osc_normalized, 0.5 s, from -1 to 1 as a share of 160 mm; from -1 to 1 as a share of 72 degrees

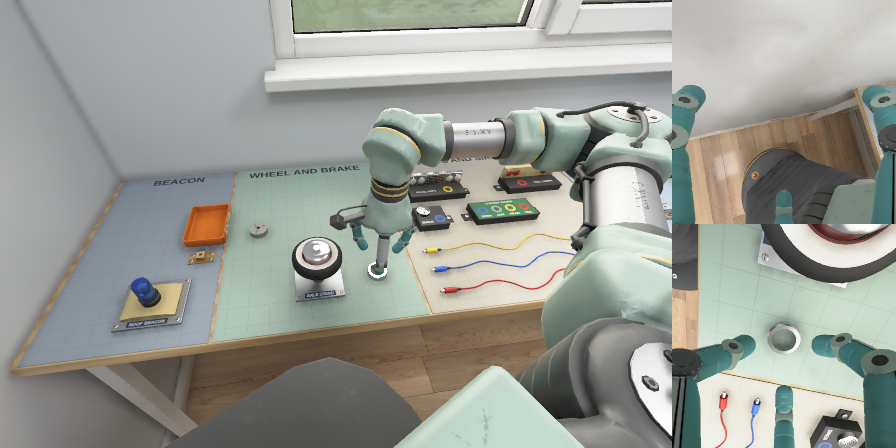R 381 -335 63, 0 0 -100, 76 -65 0, 58, tips 0 -37 146, 32 18 146, -32 19 146. L 45 383 411, 52 35 -78, 85 -18 49, 142, tips 0 82 147, 71 -41 147, -71 -41 147. Base. Head -33 44. Camera 92 -46 524, 61 -39 -69, -54 -84 0

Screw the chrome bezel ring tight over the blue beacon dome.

[0.002, 0.001, -0.080, 0.000, 0.000, 0.000, 0.19, 0.000, 0.000, 0.000, 0.000, 0.000, 0.000, 0.000, 0.000, 0.000, 0.000, 0.000, 0.000, 0.000, 0.000, 0.000, -1.00, 0.000, 0.000, 0.000, 0.000, 0.000, 0.000, 0.000, 0.000, 0.000, 0.000, 0.000, 0.000, 0.000, 0.000]
